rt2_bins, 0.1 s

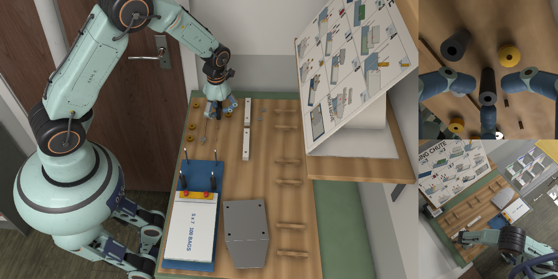R 366 306 43, 0 0 -100, 51 -86 0, 30, tips 0 -23 133, 20 11 133, -20 12 133. Base. Camera 482 -574 932, -12 64 -76, 99 11 -6

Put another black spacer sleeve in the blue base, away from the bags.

0 128 128 127 128 128 128 201 128 128 128 128 128 128 128 128 128 128 128 128
